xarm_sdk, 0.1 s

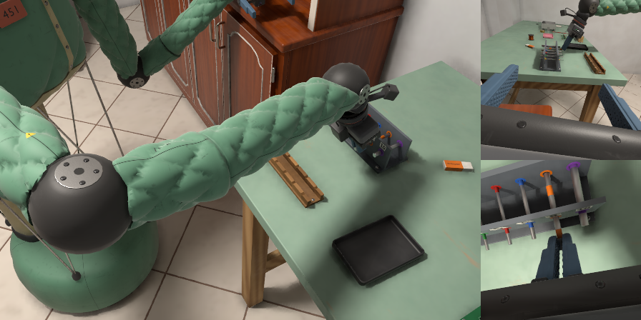R 881 110 856, 26 31 -92, 77 -64 0, 6. L 552 456 951, 72 -69 -7, -69 -71 -12, 110. Camera 878 -601 1526, -25 63 -74, 93 37 0
right.set_servo_cartesian([880.8, 109.6, 856.3, 180.0, -23.7, 50.4])
right.set_gripper_position(49)
left.set_servo_cartesian([552.2, 456.1, 951.4, -120.6, -81.9, -103.2])
left.set_gripper_position(850)

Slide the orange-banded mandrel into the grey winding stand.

right.set_servo_cartesian([883.2, 112.5, 856.7, 179.9, -23.7, 50.4])
right.set_gripper_position(0)
left.set_servo_cartesian([552.2, 456.0, 951.4, -120.3, -81.9, -103.5])
